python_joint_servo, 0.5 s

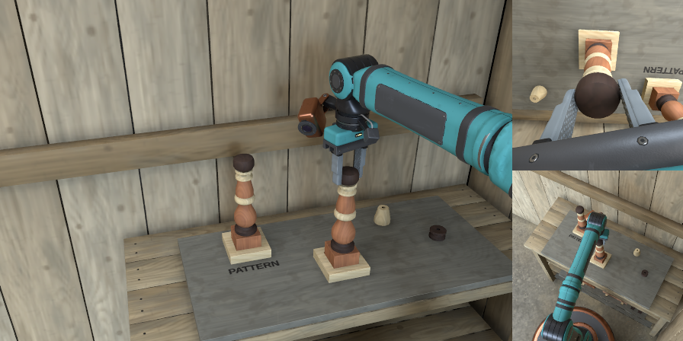R joints -32 -10 100 0 90 -5, 482 263 1051, 0 -1 -100, -61 79 -1, 49. Camera -521 342 1602, 87 11 -48, 11 -99 -2
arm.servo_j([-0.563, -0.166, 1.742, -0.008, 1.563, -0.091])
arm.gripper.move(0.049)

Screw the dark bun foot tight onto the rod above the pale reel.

arm.servo_j([-0.558, -0.167, 1.743, 0.001, 1.560, 1.057])
arm.gripper.move(0.036)
